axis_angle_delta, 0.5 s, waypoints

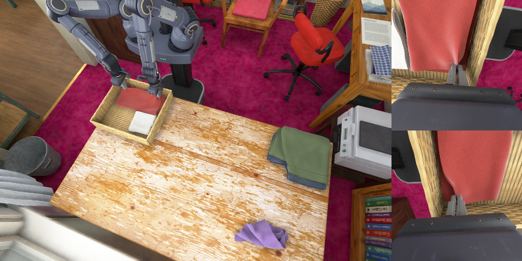R 398 -142 825, 0 -1 -100, 100 4 0, 3. L 388 97 820, 0 -1 -100, -100 -3 0, 4. Base. Camera 973 593 1837, -38 -17 -91, -33 94 -4

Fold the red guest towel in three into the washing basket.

right position: -0.4 0.7 -0.8; rotation: 0.11 0.91 0.40 0.1; gripper: 0.0
left position: -0.2 0.6 -0.8; rotation: 0.00 0.96 0.29 0.1; gripper: 0.0
